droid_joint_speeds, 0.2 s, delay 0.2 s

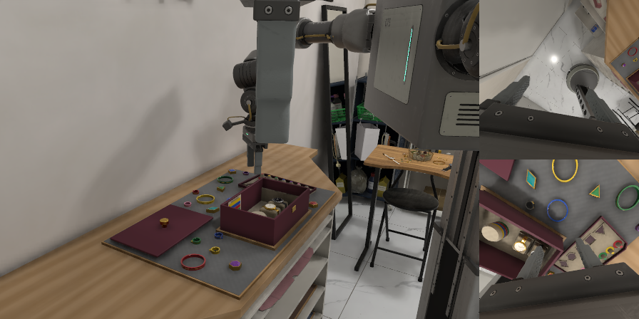R joints 90 52 -120 119 -63 -14 -44, 401 -348 131, 0 0 -100, 31 -95 -1, 63. L joints -9 136 8 108 -68 41 124, 396 511 493, 0 0 -100, 0 -100 0, 110. Torso joints 876. Base. Camera 408 815 552, 3 -95 -32, -100 -4 2

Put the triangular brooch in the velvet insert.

[-0.24, -0.06, 0.10, -0.88, 0.18, 0.27, 0.71, 0.43, -0.01, 0.01, 0.01, -0.01, 0.00, 0.01, 0.00, 0.00, -0.002, 0.000, 0.000, 0.00]
